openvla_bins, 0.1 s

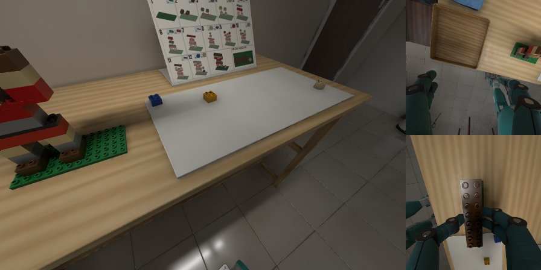R -300 -88 154, 0 69 72, -42 -65 63, 25, tips 0 -22 144, 12 20 146, -12 20 146. L -522 -35 -138, 0 70 72, 78 -45 44, 126, tips 0 75 145, 12 -74 147, -12 -74 147. Base. Head -39 46. Camera 1000, 0 -70 -72

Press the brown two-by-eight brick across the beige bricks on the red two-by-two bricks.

127 125 125 128 128 128 24 128 119 131 128 135 130 128 135 130 128 128 128 128 128 128 255 128 128 128 128 128 128 128 128 128 128 128 128 128 128
